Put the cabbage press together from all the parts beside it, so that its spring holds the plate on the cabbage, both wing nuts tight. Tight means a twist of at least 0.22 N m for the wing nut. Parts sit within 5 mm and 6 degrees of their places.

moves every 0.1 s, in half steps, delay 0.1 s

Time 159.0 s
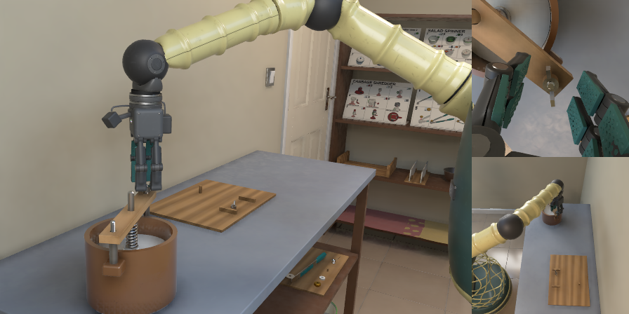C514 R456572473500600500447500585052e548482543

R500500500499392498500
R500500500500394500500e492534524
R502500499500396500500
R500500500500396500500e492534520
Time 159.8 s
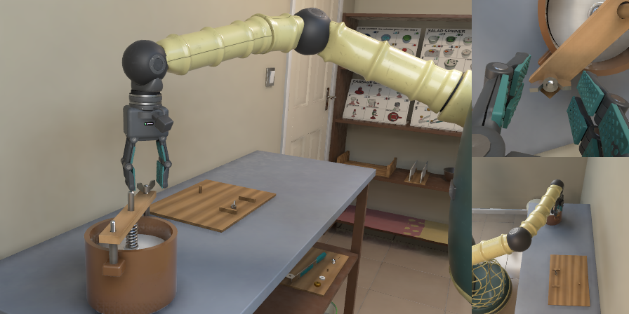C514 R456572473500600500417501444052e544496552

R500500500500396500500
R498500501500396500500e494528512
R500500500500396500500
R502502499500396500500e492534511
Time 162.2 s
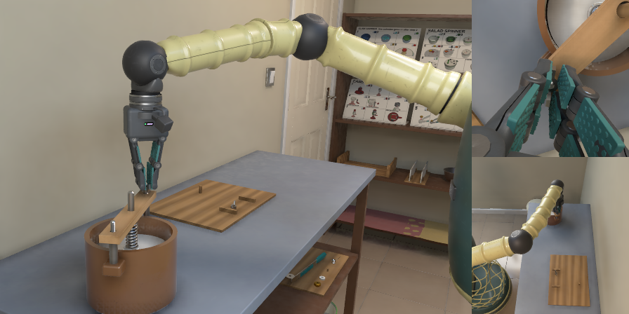C514 R456572473501600500402501480010e545495551

R500500500501604502500e506472486
R500500500500606500500
R499500498500608500500e508470480
R501500497500608500500
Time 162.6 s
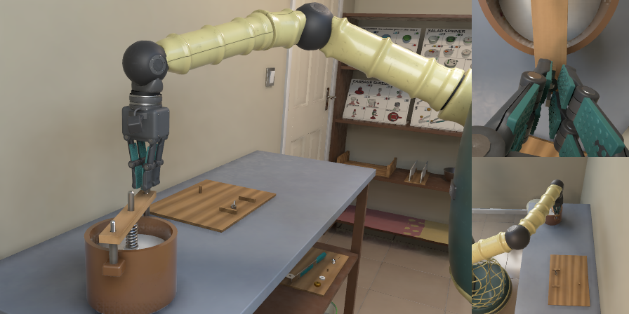C514 R456572473500600500417500556010e546488547

R502500499500608500500e508466476
R500500500500608500500
R500500500500608500500e510466471
R501500497500608500500
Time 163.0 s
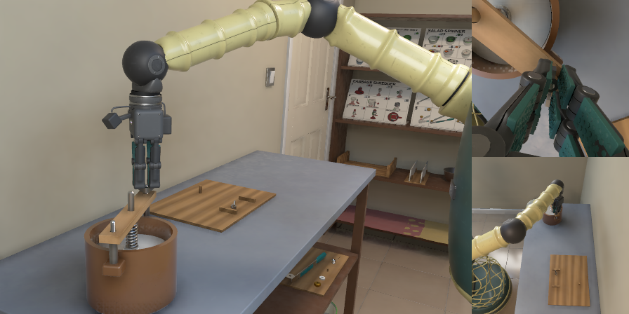C514 R456573473500600500485500599010e548480542

R501500497500608500500e510468466
R501500497500608500500
R499500498500606500500e510466462
R499500498502606499500
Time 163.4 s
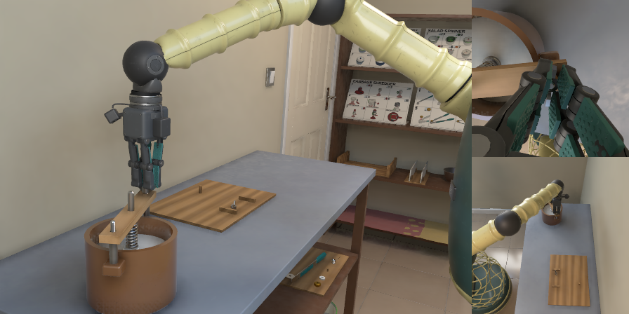C514 R456573473500600500563500578009e551473533

R500500500500608500500e512468456
R500500500501608502500
R500500500501608502500e513472449
R499500498500606500500
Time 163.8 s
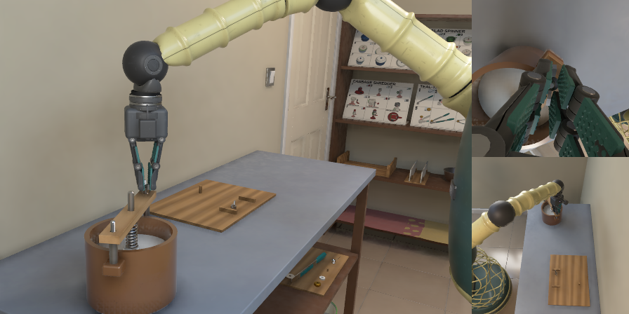C514 R456573473500600500600500507010e554466523

R499500498500608500500e513476445
R500500500500606500500
R502500499500578500500
R502500499502536499500
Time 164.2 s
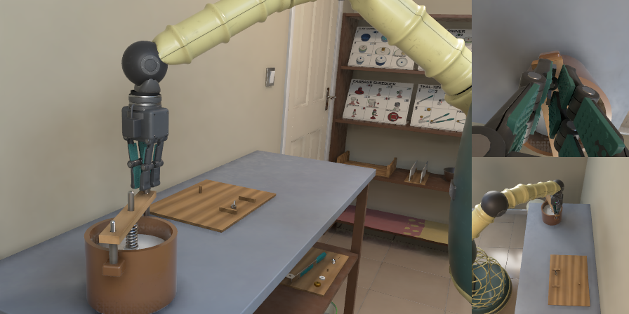C514 R456573473500600500575499434010e556461511

hold
hold
R500500500500452500540e494508534
R500500500500406500540
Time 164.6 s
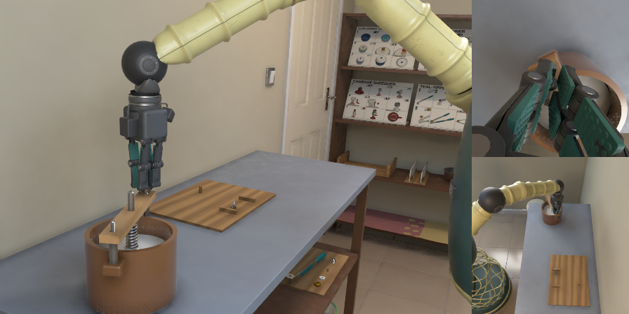C514 R456573473501600501573500431010e556462513

R499500503500392500538e487524564
R501500502500390500500
R500498500498390501500
R501500497500390500500e485534556
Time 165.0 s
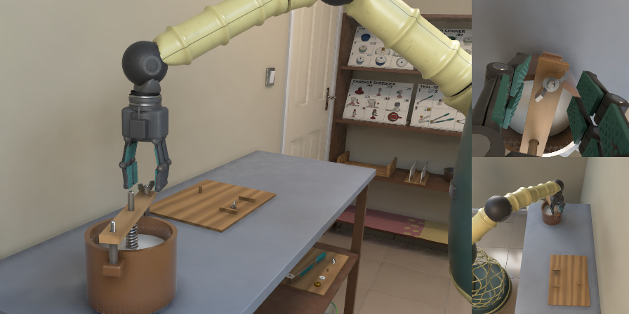C514 R456573473500600501600500508052e553467525

R500502500500392500500
R499502503499392498500
R500500500499390498500e488536544
R501500497500390500500e485540543
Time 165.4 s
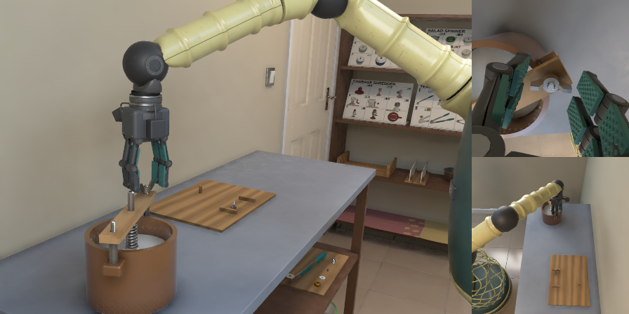C514 R456573473500600500561500579052e550475536

R500500500500392500500
R500500500500390500500e490536534
R502500499500390500500
R502500499500392500500e490536529
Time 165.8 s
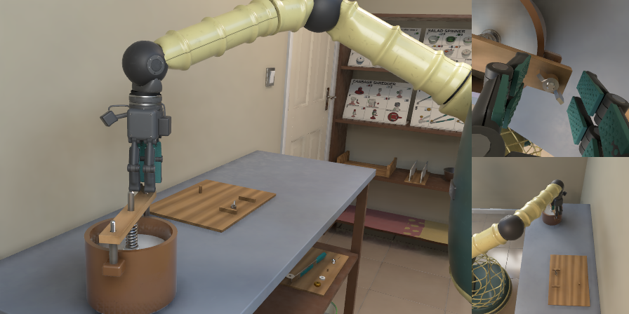C514 R456573473500600500482500598052e548483544

R500500500500394500500
R500500500500396500500e489536523
R502500499500396500500
R500500500500394500500e492534520
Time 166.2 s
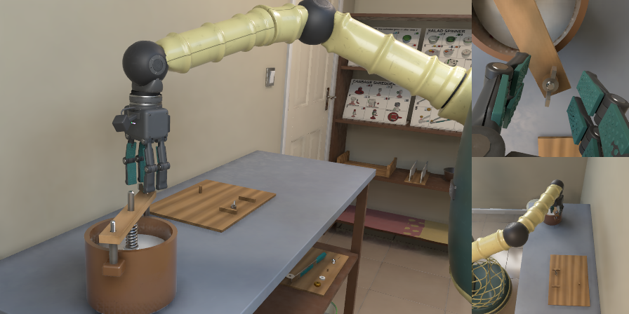C514 R456572473500600500417500555052e546490549

R500500500500394500500
R500502500500396500500e492532515
R500500500500398500500
R502500499500398500500e493530512
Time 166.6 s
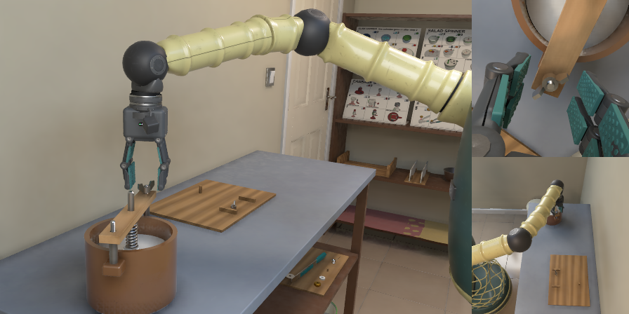C514 R456573473500600500402500478052e544497553

R502500499500396500500
R500502500500396500500e494528510
R499500498500396500500
R500500500500396500500e493528508
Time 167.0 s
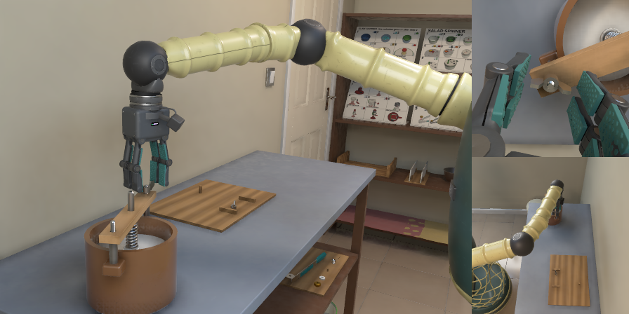C514 R456573473500600500447500415052e543502555

R502500499500396500500
R502502499500398500500e493532508
R500500500500412500500e494536510
R500502500500452500500
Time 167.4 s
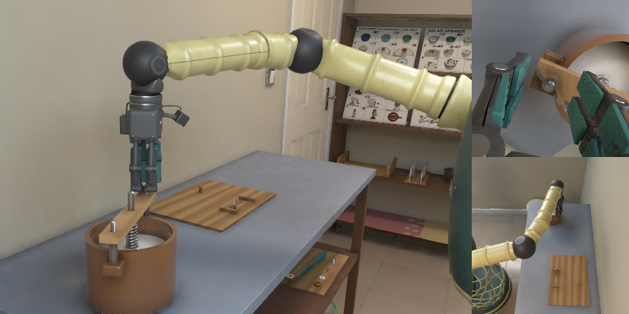C514 R456573473500600500522500402052e542509557

R500500500500486500500
hold
hold
R500500500500506500460
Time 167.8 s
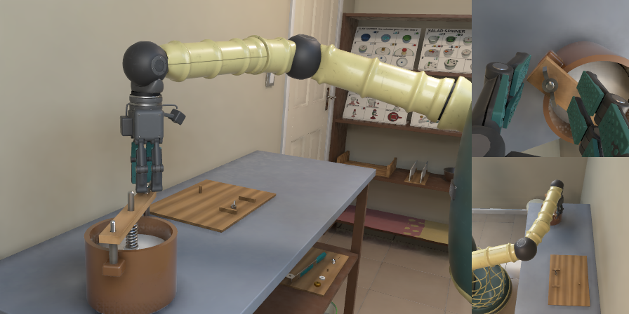C514 R456573473500600500535500406052e542510557

R500500500500514500460
R500498500500526500460e499498498
R500498500500540500500
R500500500500558500497e501492497
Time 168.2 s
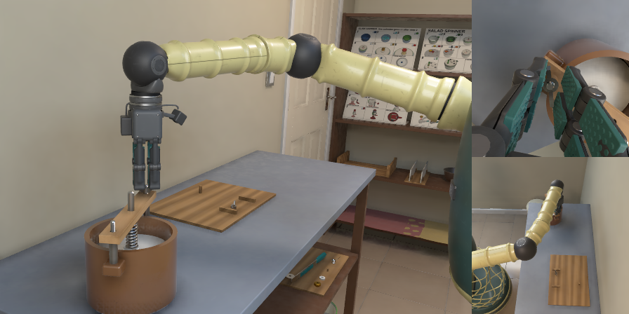C514 R456573473500600500520500402009e542509557

R500500500500574500500
R499500498500590500500e509448482
R499498498502598499500
R499498498503602501500e508462485
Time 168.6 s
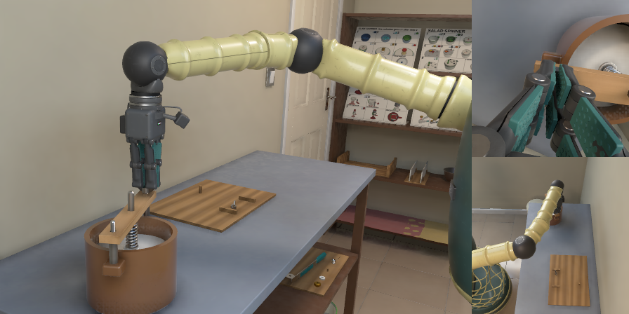C514 R456573473501600500461500408004e543501554

R500498500501602502500
R500498500500602500500e506474488
R500498500500602500500
R501498497500604500500e506470486
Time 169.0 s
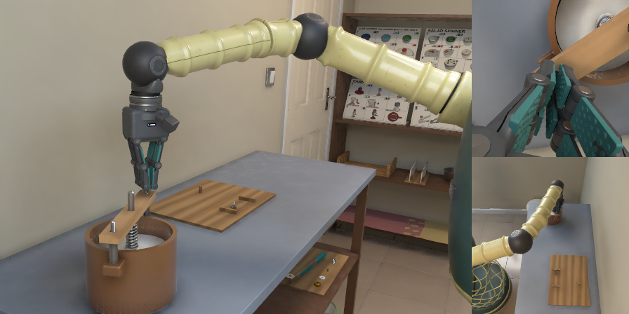C514 R456573473501600500408501462004e545495551

R501498497500602500500
R499498498502604499500e508470480
R500498500503606501500
R500498500501606502500e509466478
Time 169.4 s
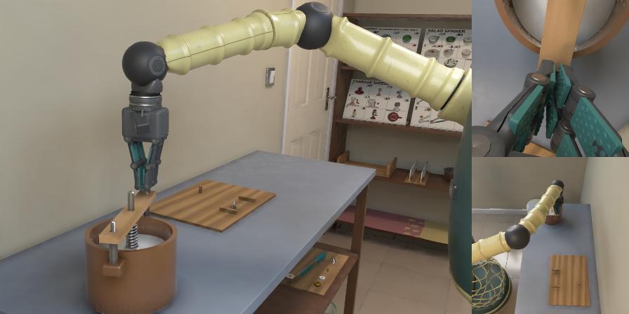C514 R456573473501600500408501539004e546488547

R502498499500606500500
R502498499500608500500e508468474
R501498497502608499500
R501498497500608500500e509466469
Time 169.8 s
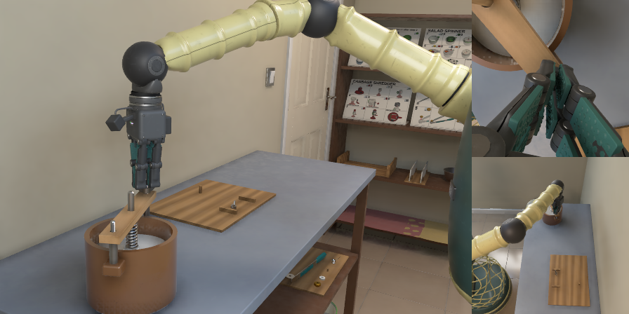C514 R456573473500600500465500594004e548480541

R501498497500608500500
R501496497500608500500e513464463
R501496497500608500500
R501498497500608500505e512466456
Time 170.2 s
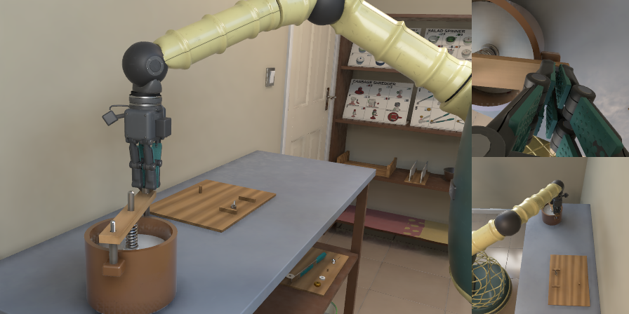C514 R456573473501600500545500589004e551473533

R499498498500608500500
R500498500502596499500e510476462
R500498500503556501500
hold
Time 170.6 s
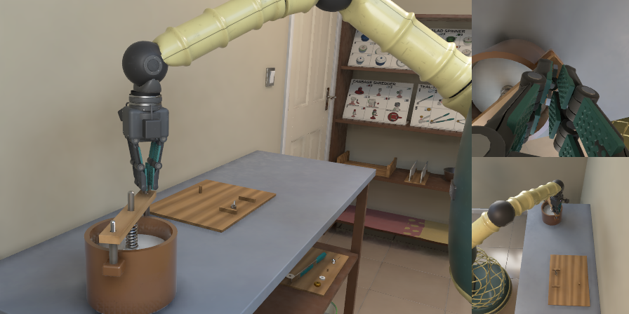C514 R456573473501600500593499536009e553467525

hold
R500500500500524500500
R500500500500550500500
R501500497500560500500
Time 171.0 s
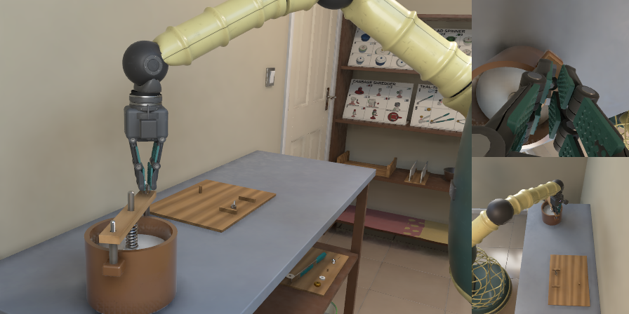C514 R456573473501600501598499520009e554466522

R501498497500560500500e508486472
R500498500501558502500
R502500499501558502500
R502498499500558500500e508488470
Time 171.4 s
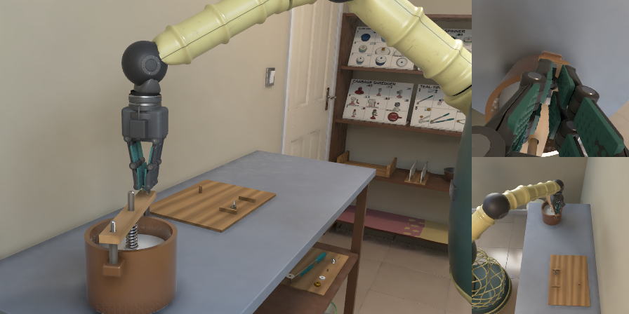C514 R456573473500600501597500475009e556462515

R502500499500558500500
R500500500500558500500
R502498499500554500500e508492470
R501498497500534500500
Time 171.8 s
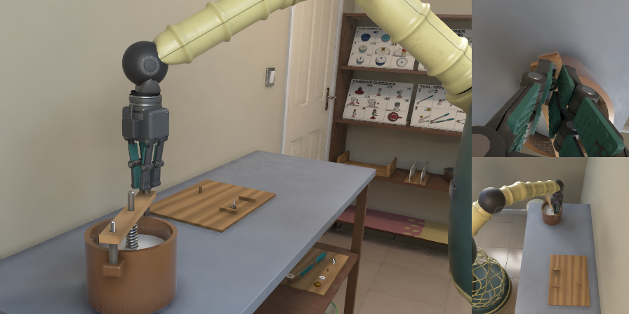C514 R456573473501600501577500436009e557461508

R500500500500512500500
R500500500
hold
R502500499500492500540
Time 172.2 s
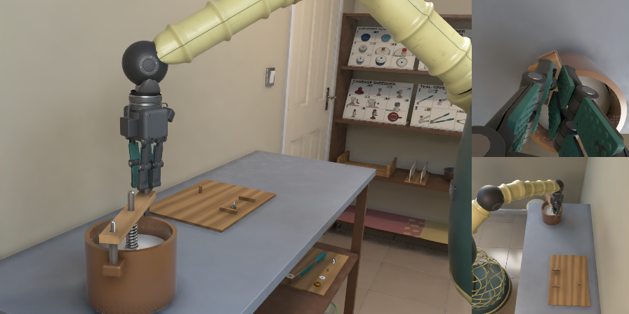C514 R456573473501600501570500429009e557460507

R500500500500454500540
R500500500500412500537e488516553
R501500502500394500500
R501500502500390500500e484524563
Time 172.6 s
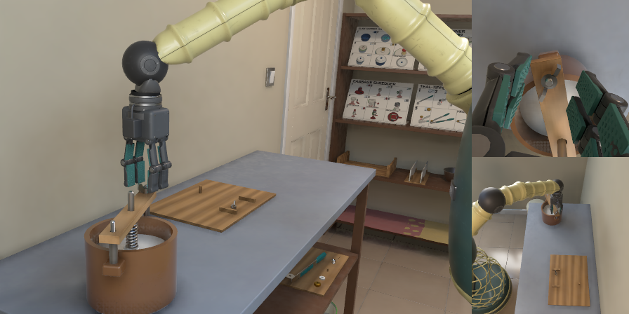C514 R456573473500600501594500466052e556463516

R500500500499390498500
R500500500499390498500e483532557
R500500500500392500500
R500500500500392500500e486534549
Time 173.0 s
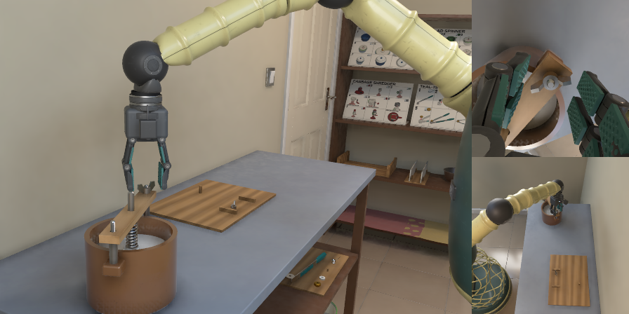C514 R456573473500600501588499548052e552469528

R502498499502392499500
R500500500501392497500e486538545
R500500500499390498500
R499502503499392498500e488538539
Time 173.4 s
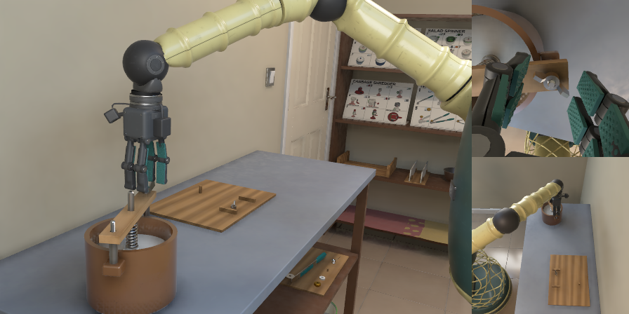C514 R456572473501600501524499597052e549477538

R502502499500390500500
R501500497500390500500e489536532
R502500499499394498500
R498502501499396498500e490536525
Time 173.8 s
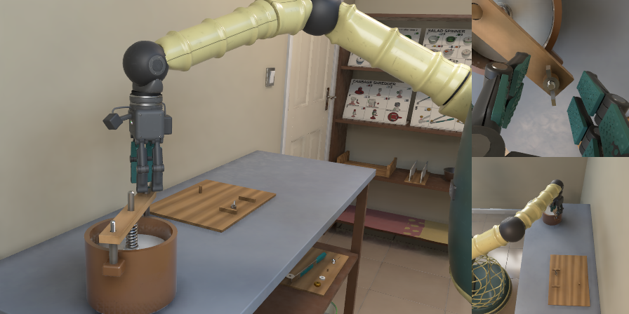C514 R456572473500600501444499583052e547485545

R498500501500396500500
R502500499500396500500e493534521
R502500499500396500500
R500502500500396500500e491534518
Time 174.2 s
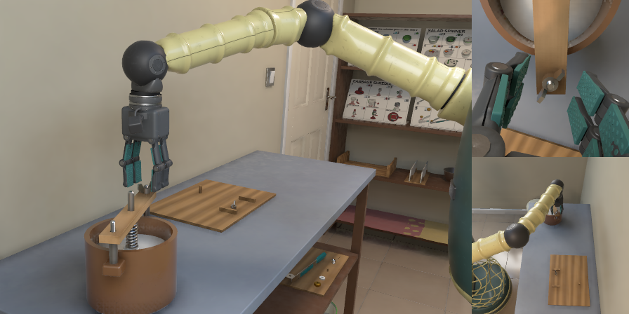C514 R456573473500600501402500517052e545492550

R500500500499396498500
R502500499501396497500e493530512
R500500500500396500500
R500500500500396500500e494528512
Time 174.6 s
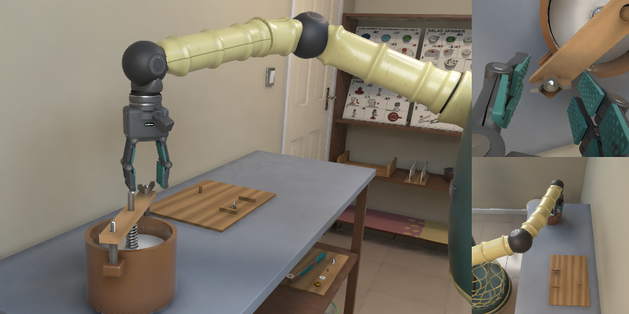C514 R456573473501600501419501441052e544498553

R500500500500396500500
R502502499499396498500e494528510
R501500497499396498500
R499500498500396500500e492538511
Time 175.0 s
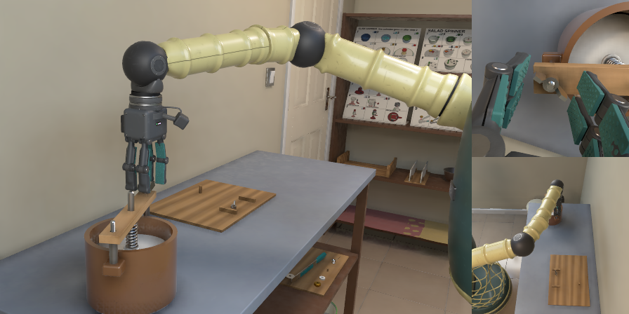C514 R456573473501600501485501401052e543504555

R500498500500412500500
R501502502500452500500e496520506
hold
hold
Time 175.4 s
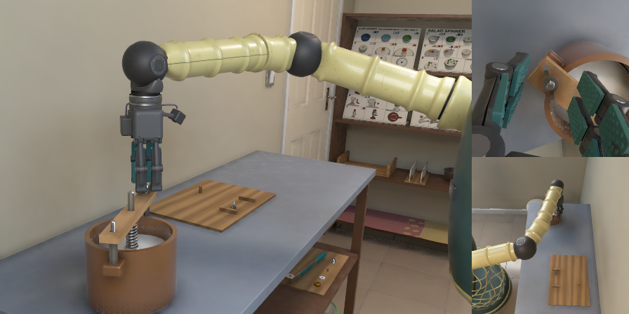C514 R456573473500600501536501407052e542509557

hold
R500500500500506500460
R500500500500514500460
R499500498500526500462
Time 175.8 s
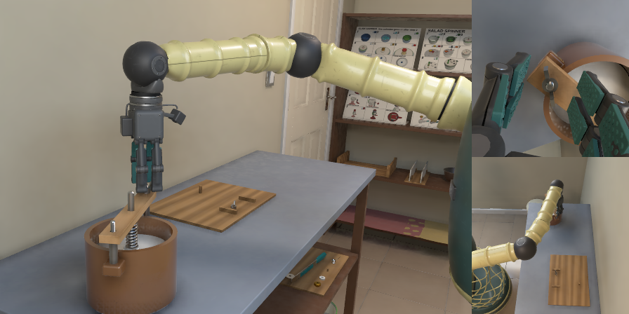C514 R456573473500600501532501405038e542508556

R499498498500538500500e501494497
R500498500500558500500
R502500499500576500500
R502500499501590502500e510450484
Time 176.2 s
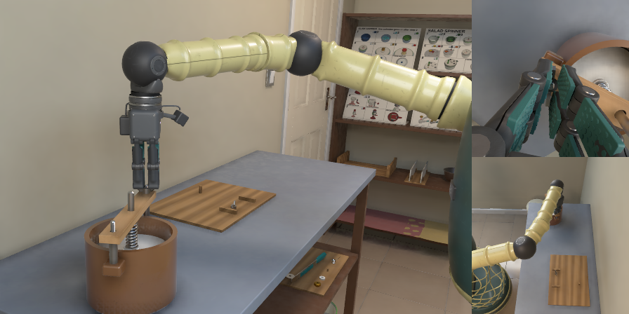C514 R456573473501600501496501400010e542505555

R502500499501598502500
R499498498500602500500e508464485
R500498500500602500500e506474488
R498498501501602502500
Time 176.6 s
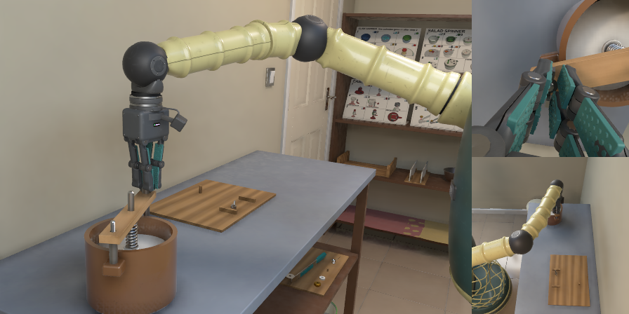C514 R456573473501600501430501429010e544496552

R500498500501604502500e506472486
R502498499500604500500
R500500500500606500500e507470483
R500500500501608502500
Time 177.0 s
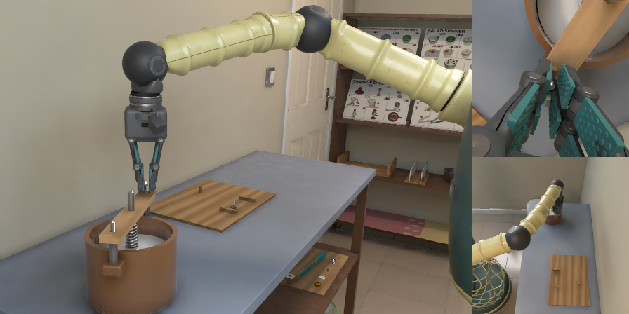C514 R456573473501600501400501500010e546490548

R502498499501608502500e507468479
R502498499500606500500
R501500497500608500500e509468473
R501500497501608502500
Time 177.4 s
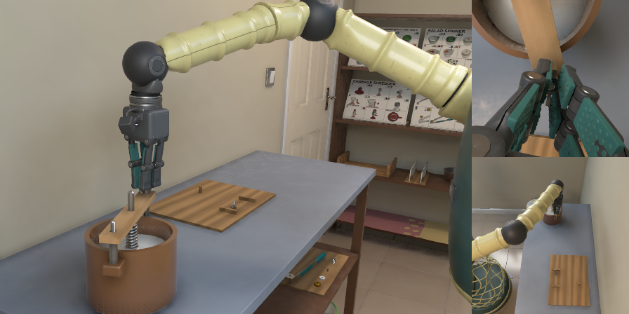C514 R456573473501600501432500573010e548482543

R501498497501608502500e511464468
R502498499500608500500
R500500500500608500500e511466463
R500498500500606500500
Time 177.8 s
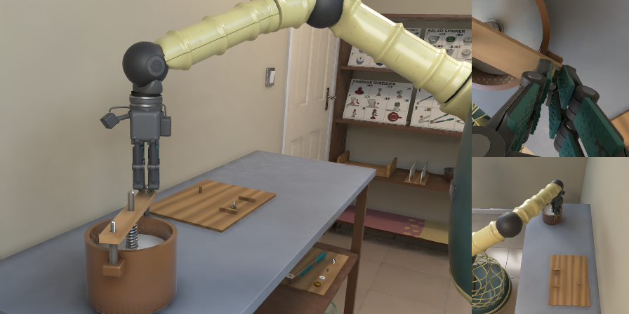C514 R456573473500600501508499600010e550475535

R501498497500606500500e513468458
R499498498501602502500
R500498500501596502500e510476466
R499498498501594502500e508484474
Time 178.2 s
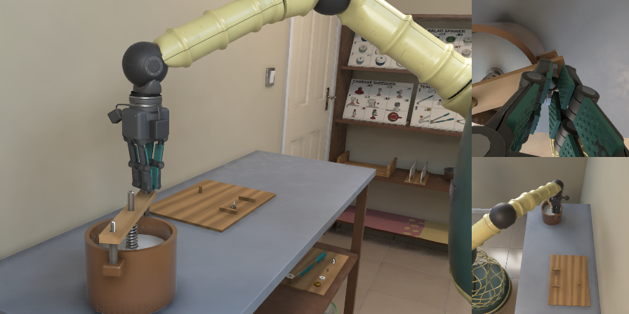C514 R456573473500600501576499565010e553468526

R500500500500598500500
R500500500500604500500
R501500497501606502500e515474444
R501500497501608502500
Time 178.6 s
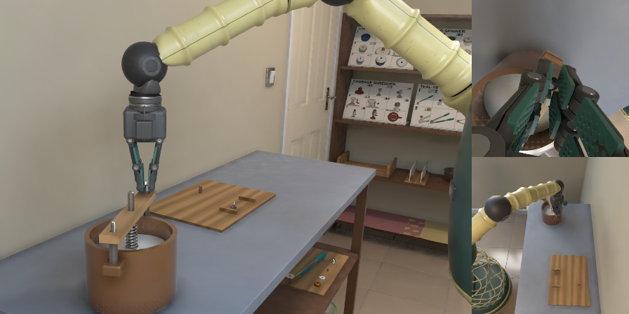C514 R456573473501600501600499494010e555463516

R500500500501608502500e515480439
R502498499500590500500
R502498499500548500500
R500500500501514502500
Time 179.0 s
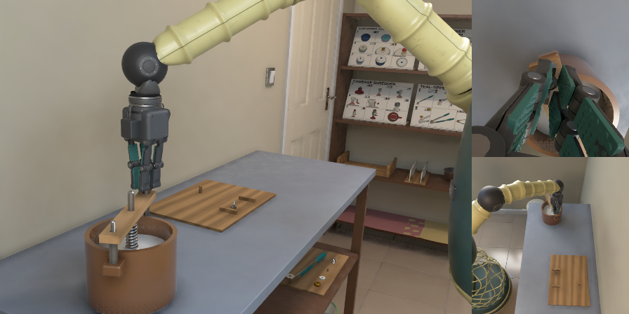C514 R456573473501600501572500430010e557460506

R501500502
hold
R500498500500482500540
R500500500499444498540
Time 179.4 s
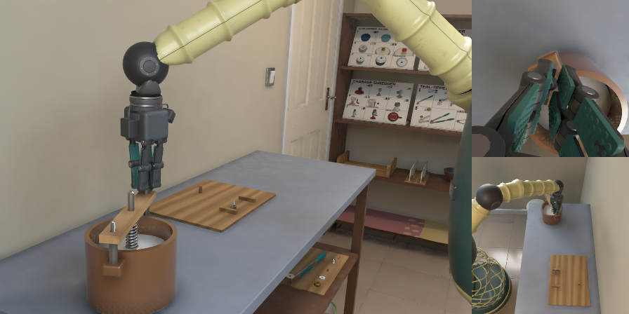C514 R456573473500600501571501430009e558460506

R500500500499412498540e485516556
R500500500500400500529
R501500502500398500500e487522560
R502500499499398498500
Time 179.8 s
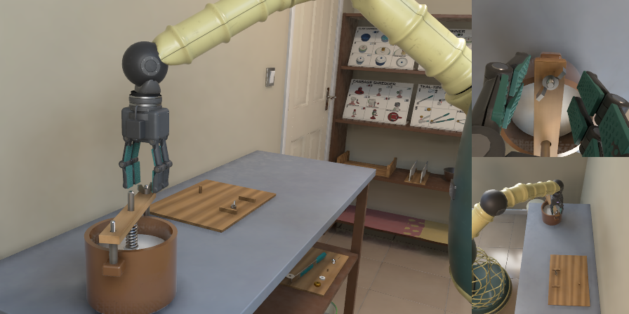C514 R456573473500600501599500488052e555464518

R500500500499400498500e486530553
R500500500500398500500
R500500500500398500500e486530549
R502500499500398500500
